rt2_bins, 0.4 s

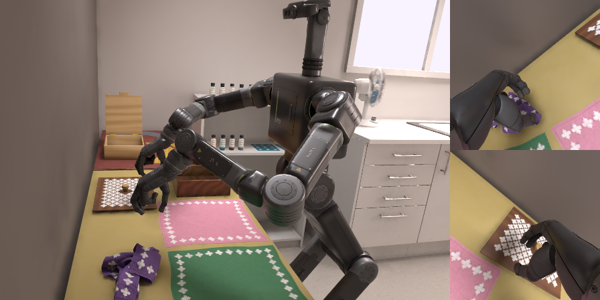R 494 -155 115, -1 0 -100, 100 3 -1, 40, tips 15 19 124, 24 74 125, 6 74 125, -10 40 66, -21 39 60. L 515 143 121, -1 0 -100, -100 3 1, 39, tips 15 -20 124, 24 -74 125, 7 -74 126, -10 -40 66, -22 -39 60. Base. Camera 589 1107 587, -26 -92 -28, -96 25 7

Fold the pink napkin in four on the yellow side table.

0 140 143 128 128 127 119 149 128 128 128 128 128 128 128 128 128 128 129 128 128 128 128 131 117 124 128 128 128 151 128 128 128 128 128 128 128 128 128 128 128 128 128 128 128 128 128 128
